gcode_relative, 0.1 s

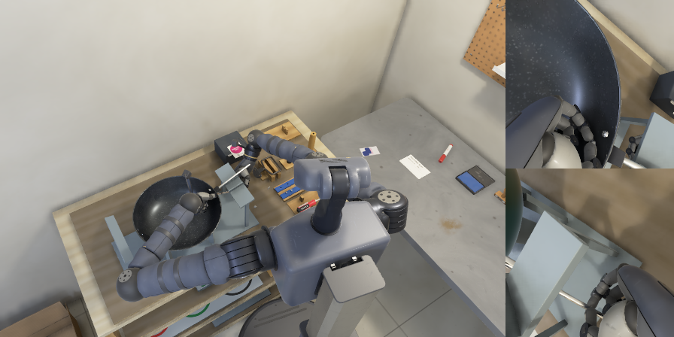R 506 82 99, -90 19 -39, 42 55 -72, 0, tips 17 41 105, 19 55 107, 7 45 63, -11 43 56, -22 42 51. L 476 210 166, 28 -81 -51, -46 -58 67, 0, tips 18 -36 105, 20 -54 107, 7 -44 66, -10 -41 59, -21 -41 53. Base. Camera -417 386 1478, 58 -22 -78, -33 -94 2

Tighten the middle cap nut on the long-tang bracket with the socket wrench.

G4 P0
